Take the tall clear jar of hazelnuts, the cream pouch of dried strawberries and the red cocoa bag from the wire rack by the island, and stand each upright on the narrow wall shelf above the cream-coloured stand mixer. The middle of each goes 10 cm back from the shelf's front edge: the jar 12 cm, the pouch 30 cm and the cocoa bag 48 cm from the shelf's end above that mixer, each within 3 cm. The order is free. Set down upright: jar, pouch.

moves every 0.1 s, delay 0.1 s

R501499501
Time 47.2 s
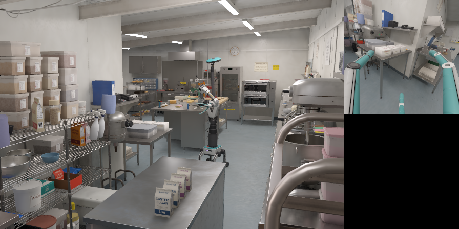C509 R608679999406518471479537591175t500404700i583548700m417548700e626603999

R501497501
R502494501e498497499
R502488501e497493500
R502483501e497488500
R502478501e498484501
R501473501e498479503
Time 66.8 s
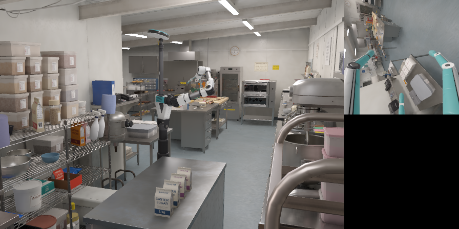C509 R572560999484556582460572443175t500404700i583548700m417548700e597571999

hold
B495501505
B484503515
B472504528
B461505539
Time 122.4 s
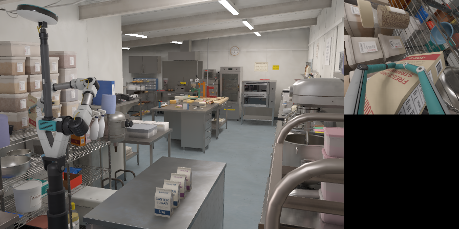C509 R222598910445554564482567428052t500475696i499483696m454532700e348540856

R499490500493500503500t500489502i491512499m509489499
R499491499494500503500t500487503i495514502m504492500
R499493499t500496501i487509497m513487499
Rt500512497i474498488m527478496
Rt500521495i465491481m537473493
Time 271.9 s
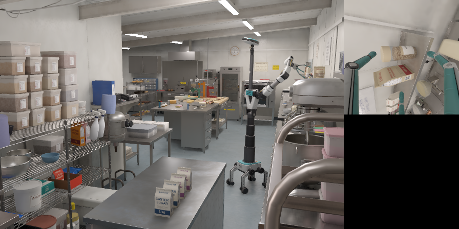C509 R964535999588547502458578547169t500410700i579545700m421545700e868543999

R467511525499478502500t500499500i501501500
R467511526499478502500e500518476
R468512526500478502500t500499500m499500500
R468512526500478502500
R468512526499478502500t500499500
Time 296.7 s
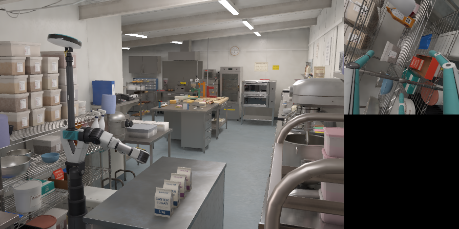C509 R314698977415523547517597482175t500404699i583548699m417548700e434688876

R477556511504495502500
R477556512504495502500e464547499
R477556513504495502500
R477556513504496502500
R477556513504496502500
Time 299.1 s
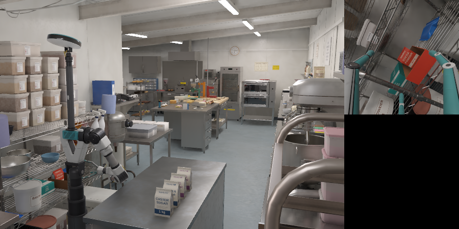C509 R293751989407510534509599497175t500404699i583548699m417548700e393726882

R470502510
R461503514
R453504516500500501500
R447505517
R444505519500500501500
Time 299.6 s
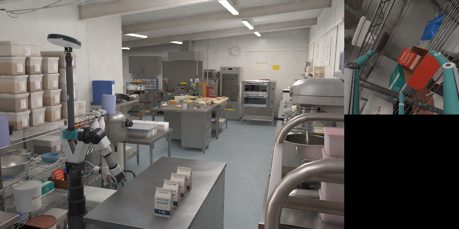C509 R279753994406509534508600497175t500404699i583548699m417548700e381729890

R443505520
R445504519501500500500
R447503518
R450503516500501500500
R451502516500501500500
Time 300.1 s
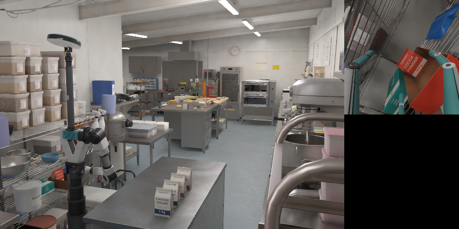C509 R254755999406507534507600498175t500404699i583548699m417548700e362731901

R453502515
R454501516
R456501515
R459501514
R465501511
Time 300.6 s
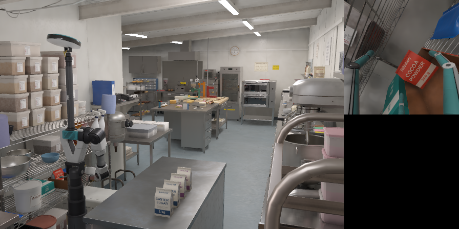C509 R236756999406507534506600498175t500404699i583548699m417548700e345728910

R471500509
R475500508
R477500508
R476500507
R476500507
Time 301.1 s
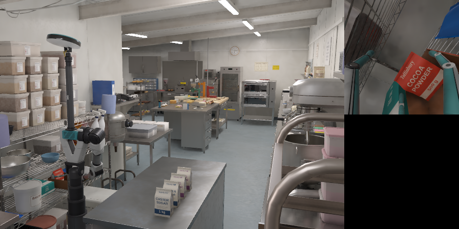C509 R224756999406507534507600498175t500404699i583548699m417548700e333724915

R478500507
R482500506
R488500504
hold
hold
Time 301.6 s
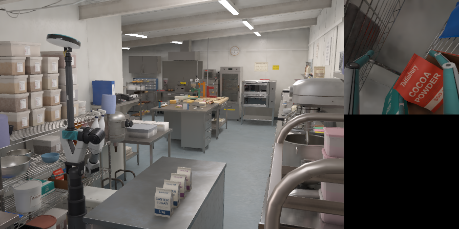C509 R216757999406507534507600498175t500404699i583548699m417548700e326720919

Rt500503500i497498500m502499500
Rt500506500i495497500m504498500
Rm504498500
Rt500505500i496497500m504498500
Rt500505500i496497500m504498500
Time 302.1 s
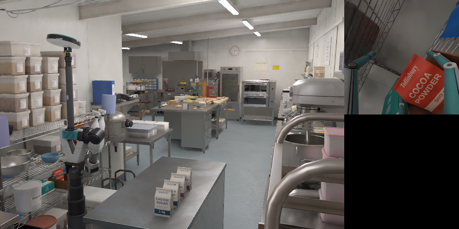C509 R216757999406507534507600497166t500411699i577544700m422545700e326720919

Rt500505500i496498500m504498500
Rt500505500i496498500m504498500
Rt500505500i496498500m499500500
Rt500505500i496498500m499501500
Rt500505500i496498500
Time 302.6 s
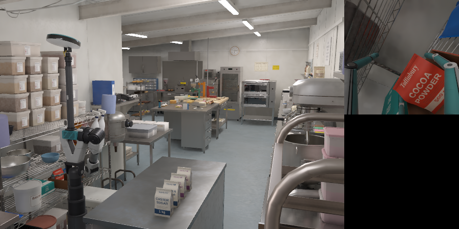C509 R216757999406507534507600497152t500421700i569540700m423544699e326720918

Rt500505500i496498500
Rt500505500i496498500
Rt500505500i496498500
Rt500505500i496497500
Rt500505500i500499500
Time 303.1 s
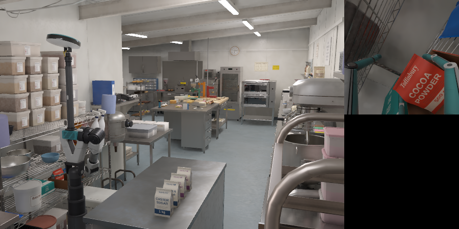C509 R216757999406507534507600497144t500429699i565537699m423544699e326720918

Rt500505500i501500500
Rt500505500i500501500
Rt500505500
Rt500505500
Rt500505500
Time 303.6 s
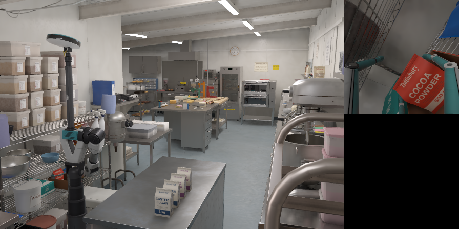C509 R216757999406507534507600497139t500437699i565538699m423544699e326720918

Rt500505500
Rt500505500
Rt500505500
Rt500505500
Rt500505500
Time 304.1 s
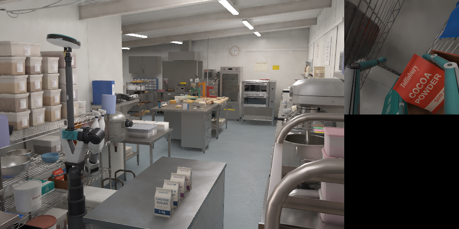C509 R216757999406507534507600497133t500445699i565538699m423544699e326720918

Rt500505500
Rt500505500
Rt500505500
Rt500505500
Rt500505500
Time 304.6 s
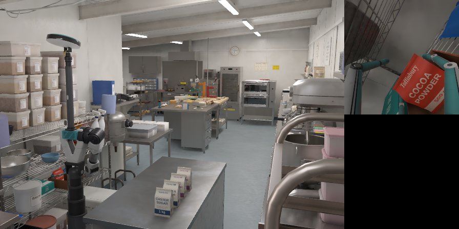C509 R216757999406507534507600497128t500454699i565538699m423544699e326720918

Rt500505500
Rt500505500
Rt500505500
Rt500505500
Rt500505500
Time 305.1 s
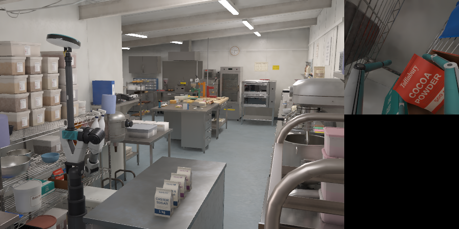C509 R216757999406507534507600497122t500462699i565538699m423544699e326720918

Rt500505500
Rt500505500
Rt500505500
Rt500505500
Rt500505500
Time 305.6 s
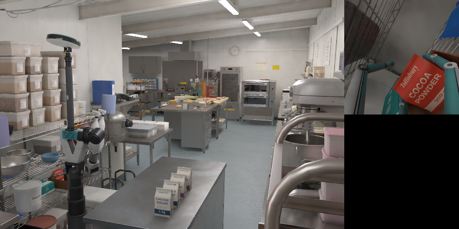C509 R216757999406507534507600497116t500471700i565538699m423544699e326720918

Rt500505500
Rt500505500
Rt500505500
Rt500505500
Rt500505500
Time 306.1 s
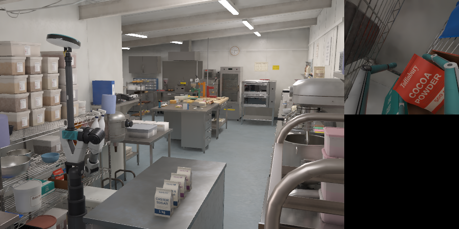C509 R216757999406507534507600497111t500479699i565538699m423544699e326720918

Rt500505500
Rt500505500
Rt500505500
Rt500505500
Rt500505500
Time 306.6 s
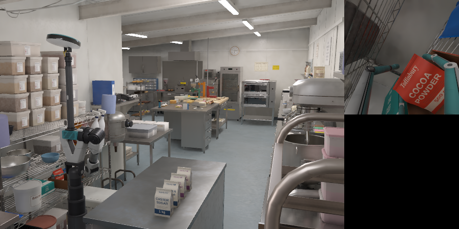C509 R216757999406507534507600497105t500488699i565538699m423544699e326720918

Rt500505500
Rt500505500
Rt500505500
Rt500502500i499499500
Rt500506497i488493501m511493503
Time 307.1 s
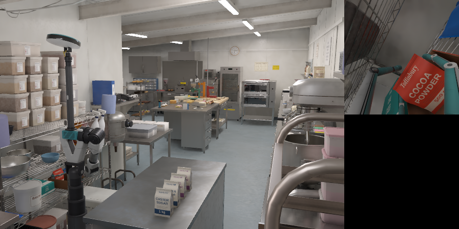C509 R216757999406507534507600497100t500495699i565538699m423544699e326720918

Rt500515493i474485502m527485505
Rt500523488i459477499m542476504
Rt500520489i456477497m546476502
Rt500519490
Rt500518491
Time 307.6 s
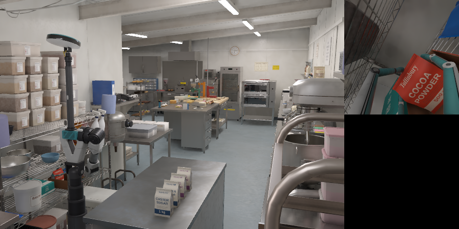C509 R216757999406508534507600497093t500503695i563533700m426540700e326720919

R499498499i456479497
R499497498m545478502
hold
hold
hold
hold
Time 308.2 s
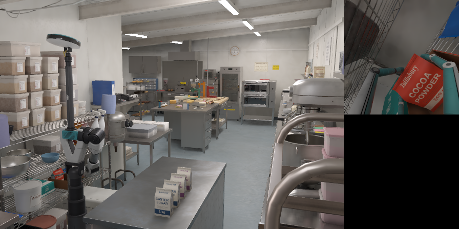C509 R216757999406508534508600497093t500503695i563533700m426540700e327720918

R507496497
R513493494501500502500t500517492i455480498m545479503
R519491492501500503500
R521489491502500504500t500512494i454481497m547481502
R520486492502500506500t500509496i453481497m548481502
R519484492503500508500t500508496i453482496
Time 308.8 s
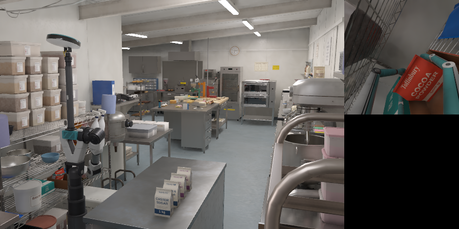C509 R223753999406504534504600499096t500508693i563532700m426540700e334725914

R517481493504500510500m548481502
R516480494505500512500i452484497
R514480494505500512500m548482502
R513481494504500512500t500508496i452485496
R510483495503500510500m549482502
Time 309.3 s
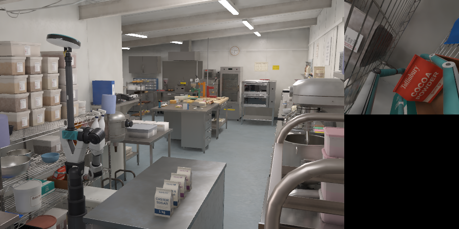C509 R230745999407488534489599505096t500508693i562532700m426540700e335727909

R508487496503500508500t500507497
R505491497502500505500i452486497
Rt500507497m548483502
R500497499i452487497
Rt500507497
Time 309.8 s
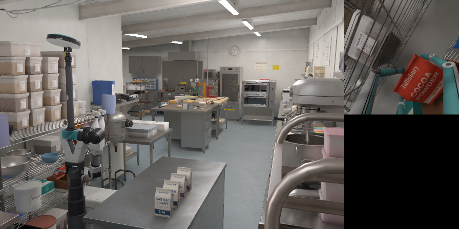C509 R233741999408481534482598507095t500507694i562533700m426540700e335728907

Rt500506497
R500497499501500502500i452487497
R503495497501500504500m548484502
R507492496502500507500i452488496
R512489494503500510500t500505498i452488497
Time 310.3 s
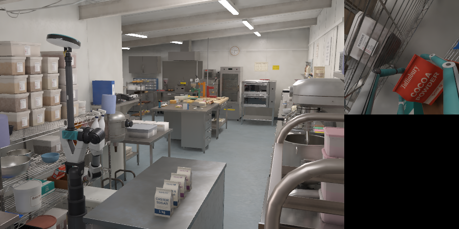C509 R234740999409477533479597508095t500507694i562533700m426540700e334728907

R516486493504500512500i452488497m548485502
R518484492505500513500
R520484492506500514500
R523485491505500513500t500505497i452489496
R527488489504500510500t500504498m549485502
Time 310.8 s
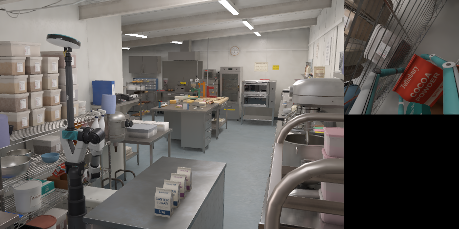C509 R243733999415458531460591514095t500506695i562533700m426540700e333728906

R535491485502500506500i452489497
R543494483i452489497m548485502
R548496481m548486502
R550497481t500504498e540511474
R550498480500500500500m549485502e540509475
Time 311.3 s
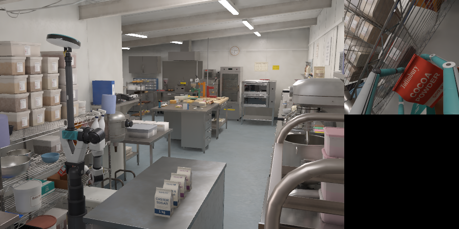C509 R263731999416456531458590515095t500506695i562533700m426541700e345733896

R550498481i451490496
R550497480t500503498m549486502
R550497481501500500500t500503499i452490497m548486502
R550498481m547487503
R549498481500500500500m548487502
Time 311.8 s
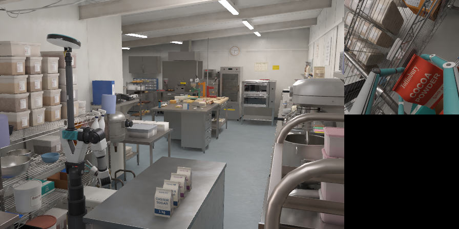C509 R283731992415457531460590515094t500505696i562534700m426541700e361735885

R549498481i451489496m549486502
R548498481500500500500m549487502
R545498482i452490496
R540498484500499500500i453490497
R531498488
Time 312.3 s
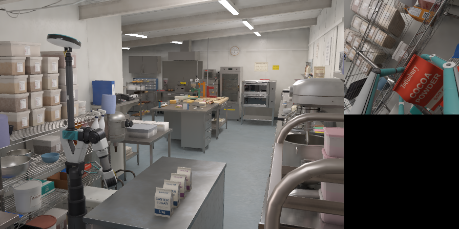C509 R304731984415459532461591514095t500505696i562534700m426542700e374734876

R522498491t500503498i452490496
R511498495
hold
Ri452490497
Rm548486503
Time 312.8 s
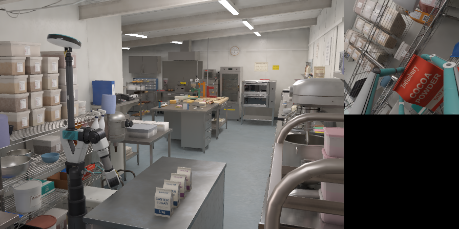C509 R310731982414459531461591514094t500504696i562534700m426542700e378733874

hold
Rt500503499
hold
hold
R498499500
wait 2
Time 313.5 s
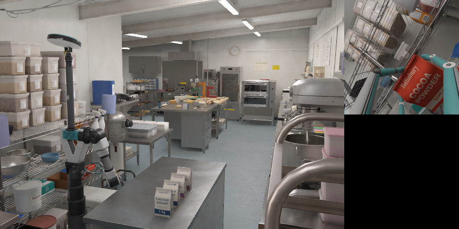C509 R310731982415459531461591514094t500504696i562534700m426542700e377733874

hold
Rm549487502
R499494499e499497499
R499488499e497491499
R499480499e494484499
R498473499m548485503e493479499
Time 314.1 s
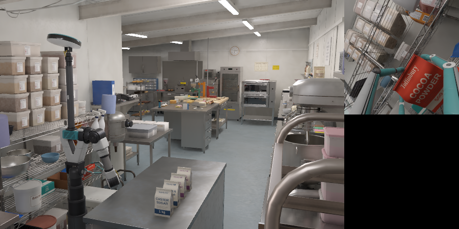C509 R310729982415459531461591514095t500504696i562534700m426543700e377730874

R498468500e494476498
R498468500e495475498
R499470500e495475499
R499473499e495475499
R498473499e496475499
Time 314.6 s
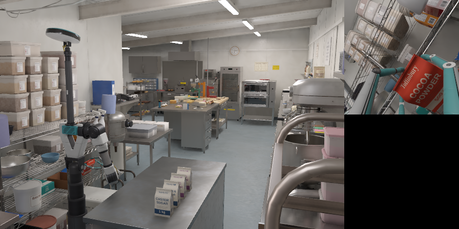C509 R310717982415459531461591514095t500504696i562534700m426543700e375720873

R498473499e496475499
R499473499e496475500
R499472499e496475500
R499473499e497475500
R498473499e497475500
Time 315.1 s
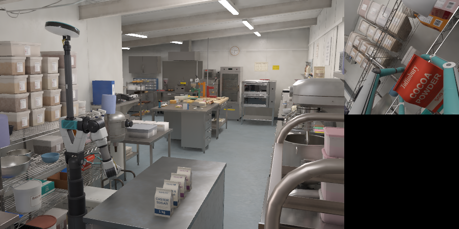C509 R310706982415459531461591514095t500504696i562534700m426543700e373709873

R498474500e496475500
R498474500e496475500
R498478500e495476501
R498484499e495481501
R499491499e496489501
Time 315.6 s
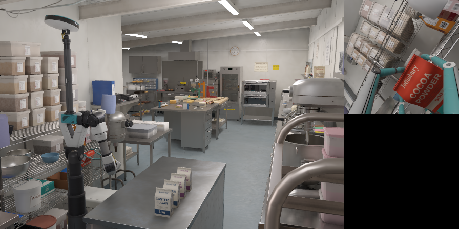C509 R310696982415459531461591514095t500504696i562534700m426543700e372699873

Re498496500
hold
Rm548484502
hold
Rm548484503
R500495500500501500500i451490496
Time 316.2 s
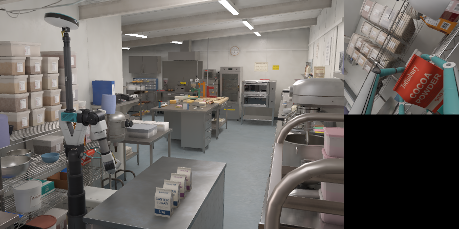C509 R310695982415459531461591514095t500504696i562534700m426543700e371698873

R504488500499502497500
R510479501497504494500i452490497m548485503
R517468501495506491500
R524460502494508489500
R528453502493509487500
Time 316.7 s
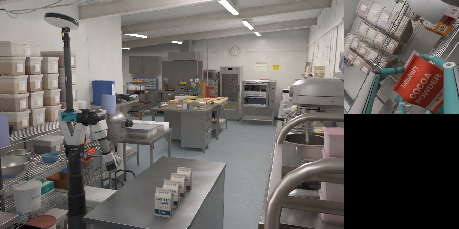C509 R314689983413467537469594512095t500504696i562535700m426543700e379696866

R530449503492509486500i453490497
R530447503492510485500
R529446503492510485500
R528446504492511486500
R526445505493511488500
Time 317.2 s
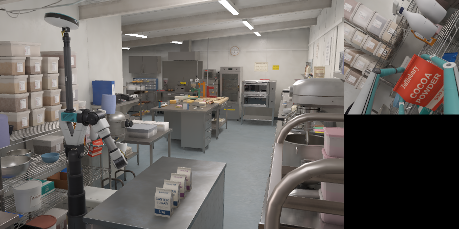C509 R329667986416495554495600501095t500505696i562535700m426543700e403684859

R524444507493511489500
R522444508494512490500
R520443510494513492500
R518443511495513494500
R516441512495514495500t500501500
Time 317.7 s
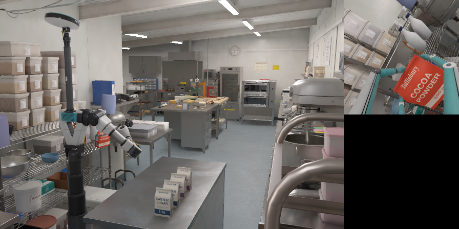C509 R340645991428513568509599491096t500506696i562535700m426543700e429659864

R514441513495514496500i452490497m547486503e538433519
R513440514496515497500e528442520
R511440515496515498500
R511439516497515499500i453490497m548486503
R511439516497516499500t500516490i458477498m545474504
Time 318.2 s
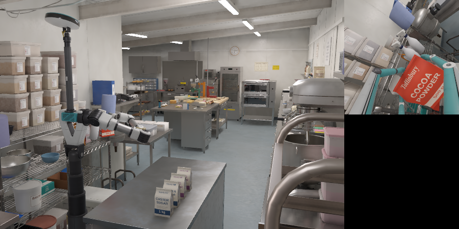C509 R348621998445520581511598483096t500506696i562535700m426543700e440636875

R512439516497516499500
R512440515497517498500t500513492i457478497m546476503
R513442514497517498500t500508495i455482497m547480502
R514444511497517499500t500506497i454484497m547482502
R515445508497518499500i454485497m547482502
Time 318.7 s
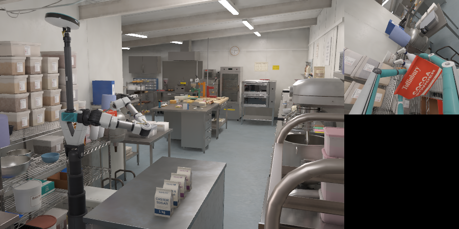C509 R356597999466525591508597476096t500511692i562530700m426538701e440626895

R516447506498518499500i454486497m547483502
R517450505498519499500t500507497m547484502
R518452503498519500500t500507497i453487497
R519454501498520500500t500506497m548483502
R520456498498521500500
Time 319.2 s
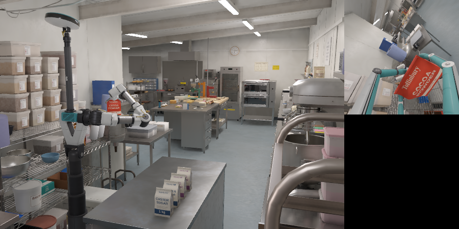C509 R365579999489528595502596472096t500511692i562530700m426539701e436609912

R521458497499521500500t500505498i452487496m548483502
R521459496499521500500t500504498i452488496
R521460496499521500500m548484502e489458512
R522460496499522500500t500504498i452489496e490450504
R521460497499522500500t500503499i453489497e491443495
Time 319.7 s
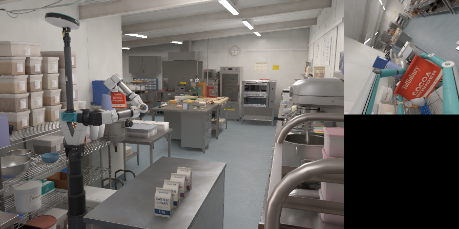C509 R377562999519531593493595470096t500510692i562530700m426539701e430589920

R522460497499521500500i453490497m547485502e490441489
R522459496498521501500t500503499e489442486
R522459497498521501500t500503499i452490496e486445485
R522460497499521500500t500502499e483446484
R521462498499520500500i452491496m547486502e482451484
